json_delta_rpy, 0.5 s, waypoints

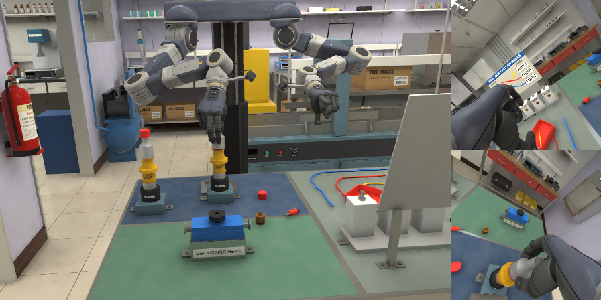R 536 -134 198, 0 0 -100, 93 -38 0, 31, tips 15 23 124, 24 70 125, 5 69 125, -10 43 56, -22 42 51. L 500 209 213, 52 1 -85, -85 0 -52, 34, tips 16 -13 109, 15 -81 110, 6 -44 74, -9 -40 66, -21 -39 59. Base. Camera 1572 -254 488, -94 13 -30, 14 99 -3

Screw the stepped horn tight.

{"right": {"position": {"x": 0.0, "y": 0.1, "z": 0.4}, "rotation": {"roll": -0.2, "pitch": 0.3, "yaw": 9.5}, "grip": 0.44, "thumb": {"thumb_x": 0.4, "thumb_y": -6.2, "thumb_z": 0.1}, "index": {"index_x": 0.2, "index_y": 6.6, "index_z": 0.1}, "middle": {"middle_x": 0.0, "middle_y": 6.4, "middle_z": 0.0}, "ring": {"ring_x": -0.1, "ring_y": -0.9, "ring_z": 1.8}, "little": {"little_x": 0.7, "little_y": -1.0, "little_z": 1.5}}, "left": {"position": {"x": -0.7, "y": -0.6, "z": -0.6}, "thumb": {"thumb_x": 0.0, "thumb_y": 0.1, "thumb_z": 0.0}, "index": {"index_x": -0.1, "index_y": -0.3, "index_z": 0.4}, "middle": {"middle_x": 0.0, "middle_y": 0.0, "middle_z": 0.1}, "ring": {"ring_x": -0.1, "ring_y": 0.8, "ring_z": -1.3}, "little": {"little_x": 0.4, "little_y": 0.0, "little_z": -0.5}}, "base": {"forward": -0.2, "left": -0.6, "turn_left": 0.0}}
